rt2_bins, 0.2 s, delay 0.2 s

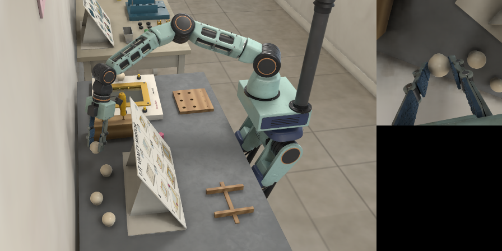R 724 95 77, 20 19 -96, -71 70 -1, 41. Base. Camera 681 1396 1109, -19 -78 -59, -98 21 3

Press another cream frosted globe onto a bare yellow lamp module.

0 127 127 166 128 129 125 197 128 128 128
